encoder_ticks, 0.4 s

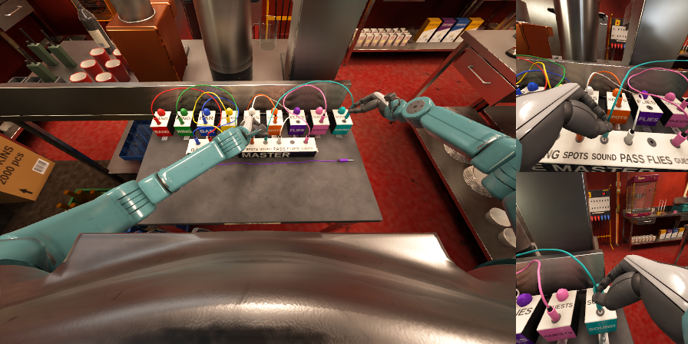R joints 56 51 -70 58 112 -19 16, 625 -370 129, 29 64 -71, 91 -41 0, 0, tips 15 39 124, 16 56 125, 7 44 67. L joints 35 15 -58 91 0 -51 104, 528 -26 109, 25 -66 -71, -94 -35 0, 0, tips 15 -37 125, 16 -54 126, 7 -44 65. Torso joints 453. Base. Head 0 62. Camera 93 0 611, 47 0 -88, 0 -100 0
2683,2634,1247,2712,3325,1833,2235,0,15,39,124,16,56,125,7,44,67,2444,2224,1385,3079,2044,1469,3229,0,15,-37,125,16,-54,126,7,-44,65,453,0,0,2048,2047,2754

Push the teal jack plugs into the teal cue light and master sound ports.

2658,2614,1279,2683,3345,1828,2187,0,16,50,120,18,46,121,7,44,64,2433,2218,1385,3057,2030,1492,3233,0,16,-51,120,19,-40,121,7,-44,63,453,0,0,2048,2047,2753
